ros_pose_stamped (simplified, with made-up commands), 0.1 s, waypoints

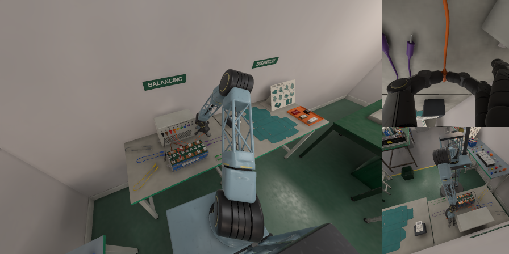R 763 -231 40, 23 -32 -92, 94 33 12, 4, tips 0 -17 158, 30 106 171, 0 11 160, -30 95 176. Camera 17 177 954, 67 -23 -71, -33 -94 0
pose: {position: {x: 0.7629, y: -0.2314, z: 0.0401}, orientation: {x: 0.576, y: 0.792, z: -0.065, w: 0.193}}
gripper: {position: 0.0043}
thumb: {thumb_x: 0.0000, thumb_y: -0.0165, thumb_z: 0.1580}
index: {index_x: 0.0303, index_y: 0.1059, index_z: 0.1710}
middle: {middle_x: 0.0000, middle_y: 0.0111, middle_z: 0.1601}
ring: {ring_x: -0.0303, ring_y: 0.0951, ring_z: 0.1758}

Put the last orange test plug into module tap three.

pose: {position: {x: 0.7371, y: -0.2330, z: 0.0778}, orientation: {x: 0.660, y: 0.727, z: -0.027, w: 0.187}}
gripper: {position: 0.0000}
thumb: {thumb_x: 0.0000, thumb_y: -0.0060, thumb_z: 0.1519}
index: {index_x: 0.0303, index_y: 0.0984, index_z: 0.1755}
middle: {middle_x: 0.0000, middle_y: -0.0054, middle_z: 0.1505}
ring: {ring_x: -0.0303, ring_y: 0.0897, ring_z: 0.1779}
